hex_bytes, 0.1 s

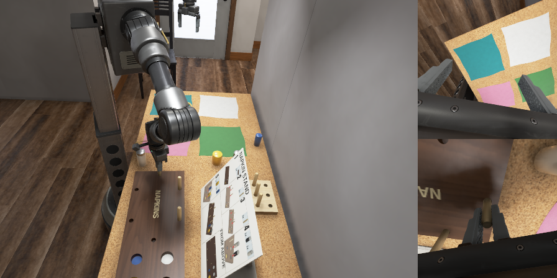R -168 854 794, 0 100 0, -45 0 89, 15. L -86 487 1545, 0 100 0, 84 1 -54, 110. Base. Camera 934, 4 65 76, 100 -6 0

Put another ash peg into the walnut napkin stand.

800800800800800800FFC800800800800800800000800800800
